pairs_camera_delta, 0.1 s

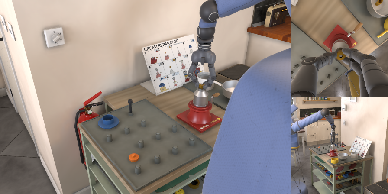R 273 -67 1345, 2 86 51, 97 11 -23, 14, tips 0 -18 176, 15 17 178, -15 20 178. Base. Camera 849, -3 -86 -51

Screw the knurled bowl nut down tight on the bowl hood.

position x=+0 y=+0 z=+1 rotation rx=+0.6 ry=+22.0 rz=+12.9 grip=-14 thumb thumb_x=+0 thumb_y=+11 thumb_z=-5 index index_x=+0 index_y=-10 index_z=-3 middle middle_x=+0 middle_y=-9 middle_z=-3 | base forward=+0 left=+0 turn_left=+0.0
